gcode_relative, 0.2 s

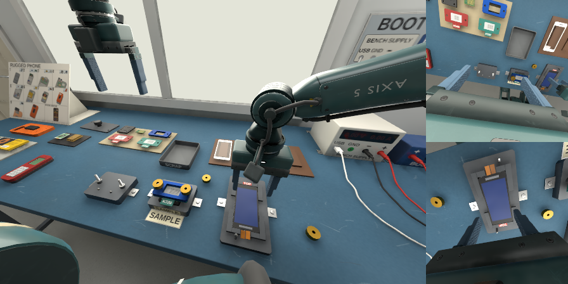R 355 -21 57, 0 0 -100, -2 100 0, 70. L 419 327 258, 0 0 -100, 0 -100 0, 110. Base. Head 13 35. Camera 115 21 348, 80 19 -57, 23 -97 0

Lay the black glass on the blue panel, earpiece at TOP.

T1 G91 G1 X37.1 Y-11.8 Z14.9 A0.0 B0.0 C0.3 S70.4
